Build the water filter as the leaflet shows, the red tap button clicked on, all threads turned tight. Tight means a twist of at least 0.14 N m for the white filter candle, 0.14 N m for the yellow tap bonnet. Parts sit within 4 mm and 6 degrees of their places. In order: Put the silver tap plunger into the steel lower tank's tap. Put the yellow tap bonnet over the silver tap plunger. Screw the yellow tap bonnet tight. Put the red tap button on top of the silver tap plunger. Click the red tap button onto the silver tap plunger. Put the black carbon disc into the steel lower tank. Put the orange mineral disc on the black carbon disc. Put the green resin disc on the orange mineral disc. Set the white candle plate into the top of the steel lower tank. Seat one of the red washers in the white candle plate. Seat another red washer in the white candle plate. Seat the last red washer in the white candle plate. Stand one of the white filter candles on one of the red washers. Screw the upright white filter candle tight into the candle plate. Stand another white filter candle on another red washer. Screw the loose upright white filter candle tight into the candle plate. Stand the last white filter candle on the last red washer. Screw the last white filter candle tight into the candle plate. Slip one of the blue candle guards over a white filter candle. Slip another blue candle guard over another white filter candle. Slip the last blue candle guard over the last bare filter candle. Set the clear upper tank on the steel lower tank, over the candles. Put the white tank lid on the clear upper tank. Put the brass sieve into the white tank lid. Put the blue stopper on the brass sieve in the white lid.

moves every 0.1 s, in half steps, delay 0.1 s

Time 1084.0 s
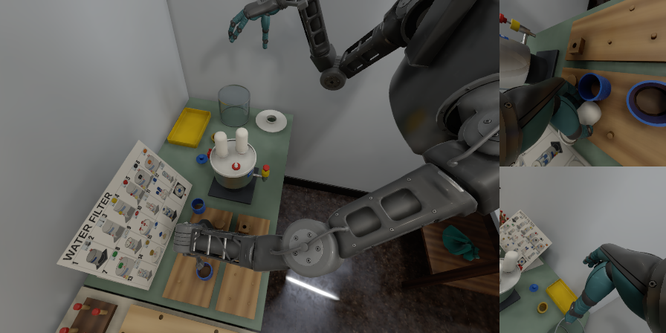C556 R502597442476597496404475484096t515488623i521606624m504606625r487607622e589629451 L458710311453588500435465433038t515480624i523426625m506427625r490460560e534609277

L499460502496492494500
L499444504494484489500
L499438508491476484500r500499499
L501436513489472479500
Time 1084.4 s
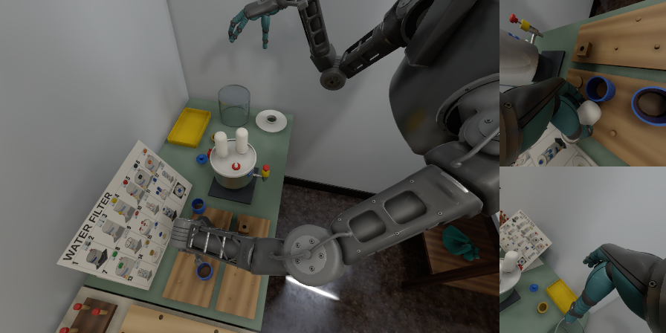C556 R503597442476597496404475484096t515488623i521606624m504606625r487607622e589629451 L458702312458590493439466429038t515480624i523426625m506427625r490459557e532605272

L504438517490470477500
L505440519490470477500r500499499e477470504
L505442519491470475500
L506444522492470476500
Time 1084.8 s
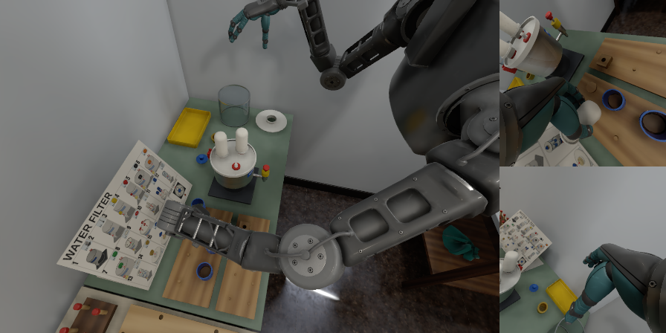C556 R503597442476597496404475484096t515488623i521606624m504606625r487607622e589629451 L460690314476595479449469419038t515480624i523426625m506427625r490457556e528599272

L508448524495468474500
L509452525495468474500
L511452526495470474500
L511454528497470475500
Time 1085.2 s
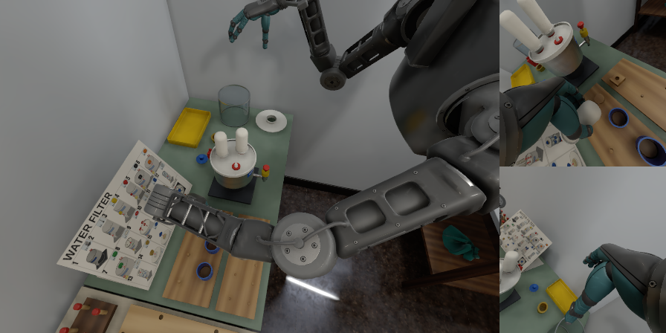C556 R503597442476597496404475484096t515488623i521606624m504606625r487607622e589629451 L462680318496596473462473411038t515480624i523426625m506427625r490457556e526596275

L511456526498470473500
L511458528499470474500
L512460529501470475500
L513462527501470475500
